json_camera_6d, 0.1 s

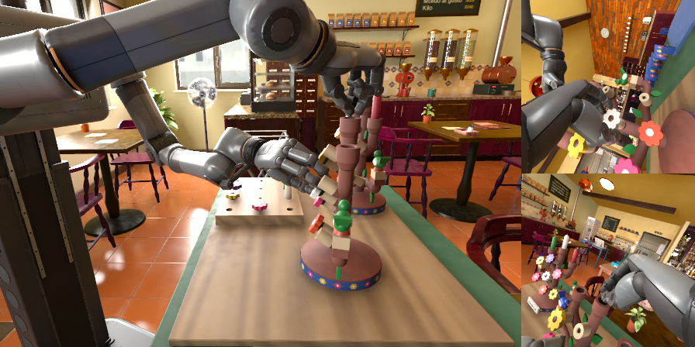R 152 -113 478, 32 64 70, 84 -54 11, 0, tips 15 40 123, 24 51 125, 6 51 124, -13 42 61. L 102 22 542, 83 55 -10, -11 34 94, 44, tips 17 -16 124, 26 -77 125, 6 -76 124, -13 -42 62. Base. Camera 369, -2 -95 -31
{"right": {"position": [0.152, -0.113, 0.478], "rotation": [-0.442, -0.548, 0.710, 0.836, -0.538, 0.106], "gripper": 0.000, "thumb": [0.015, 0.040, 0.123], "index": [0.024, 0.051, 0.125], "middle": [0.006, 0.051, 0.124], "ring": [-0.013, 0.042, 0.061]}, "left": {"position": [0.102, 0.022, 0.542], "rotation": [-0.549, 0.763, -0.341, -0.114, 0.335, 0.935], "gripper": 0.044, "thumb": [0.017, -0.016, 0.124], "index": [0.026, -0.077, 0.125], "middle": [0.006, -0.076, 0.124], "ring": [-0.013, -0.042, 0.062]}, "base": [0.000, 0.000, 0.000]}

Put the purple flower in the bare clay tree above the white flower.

{"right": {"position": [0.152, -0.113, 0.478], "rotation": [-0.443, -0.548, 0.710, 0.836, -0.538, 0.106], "gripper": 0.000, "thumb": [0.016, 0.042, 0.122], "index": [0.024, 0.049, 0.125], "middle": [0.006, 0.049, 0.123], "ring": [-0.013, 0.042, 0.060]}, "left": {"position": [0.090, 0.013, 0.546], "rotation": [-0.554, 0.759, -0.342, -0.120, 0.334, 0.935], "gripper": 0.058, "thumb": [0.017, -0.010, 0.124], "index": [0.027, -0.083, 0.125], "middle": [0.006, -0.084, 0.124], "ring": [-0.013, -0.041, 0.066]}, "base": [0.000, 0.000, 0.000]}
